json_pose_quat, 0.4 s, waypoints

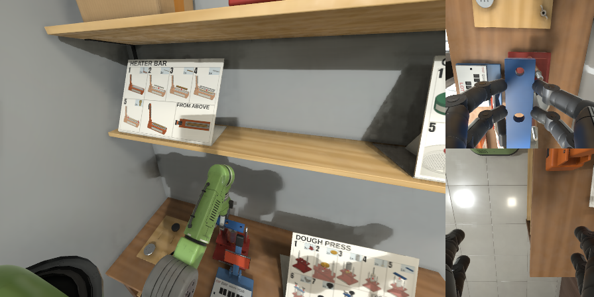R 219 -583 233, 0 0 -100, 100 3 0, 126, tips 18 -74 147, 18 74 147, -18 74 147, -18 -74 147. L 505 164 273, 0 1 -100, 100 1 0, 28, tips 19 21 146, 18 -22 146, -18 -22 146, -18 22 146. Base. Camera 119 27 868, 82 28 -49, 32 -95 0
{"right": {"position": [0.219, -0.583, 0.233], "rotation": [0.001, -0.696, -0.718, 0.000], "gripper": 0.126, "thumb": [0.018, -0.074, 0.147], "index": [0.018, 0.074, 0.147], "middle": [-0.018, 0.074, 0.147], "ring": [-0.018, -0.074, 0.147]}, "left": {"position": [0.505, 0.164, 0.273], "rotation": [0.003, -0.705, -0.709, -0.002], "gripper": 0.028, "thumb": [0.019, 0.021, 0.146], "index": [0.018, -0.022, 0.146], "middle": [-0.018, -0.022, 0.146], "ring": [-0.018, 0.022, 0.146]}, "base": [0.000, 0.000, 0.000]}

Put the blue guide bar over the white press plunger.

{"right": {"position": [0.219, -0.582, 0.234], "rotation": [0.002, -0.696, -0.718, 0.002]}, "left": {"position": [0.507, 0.146, 0.275], "rotation": [-0.001, -0.704, -0.711, -0.001], "gripper": 0.013, "thumb": [0.019, 0.001, 0.138], "index": [0.018, 0.006, 0.134], "middle": [-0.018, 0.005, 0.135], "ring": [-0.018, -0.005, 0.134]}}
